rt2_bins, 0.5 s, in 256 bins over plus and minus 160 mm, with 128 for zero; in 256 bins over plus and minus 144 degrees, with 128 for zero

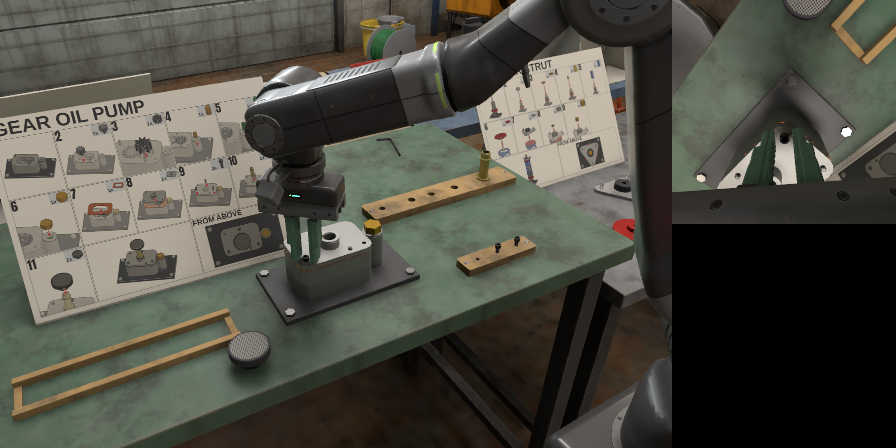R 481 316 932, 0 0 -100, 71 70 0, 17. Camera -122 593 1401, 74 -40 -54, -49 -87 -3

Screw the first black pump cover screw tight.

0 128 128 127 128 128 184 216
